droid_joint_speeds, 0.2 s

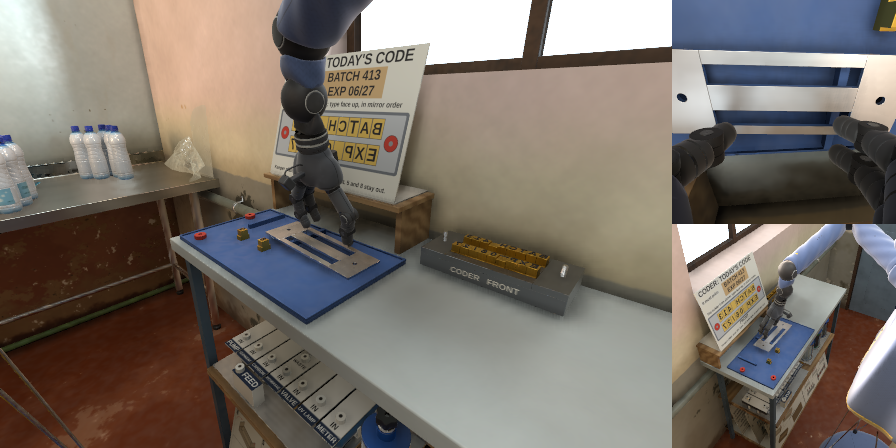R joints 105 33 -114 119 -61 -11 80, 709 -80 58, 25 12 -96, -8 99 11, 92, tips 0 -58 177, 15 56 178, -15 56 178. Torso joints 638. Base. Camera 313 -606 320, 58 73 -36, 78 -63 -2

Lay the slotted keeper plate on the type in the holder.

[0.08, 0.07, -0.07, -0.06, 0.17, 0.36, -1.21, 0.34, 0.000, 0.000, 0.000, 0.000, 0.000, 0.000, 0.000, 0.000, 0.000, 0.001, 0.000, 0.000, 0.00]
